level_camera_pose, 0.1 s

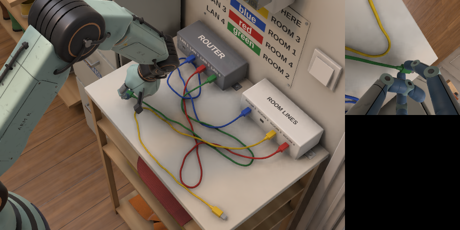R -113 1107 857, -35 91 24, -73 -42 54, 21, tips 0 28 103, 13 4 147, -14 5 148. Base. Camera 1149, 0 82 58, 100 0 0
R472777464465591524427458554021t500500500i500500500m500500500 B500500500

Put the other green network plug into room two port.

R472775464471591530439458567007t500500499i489498495m510497496
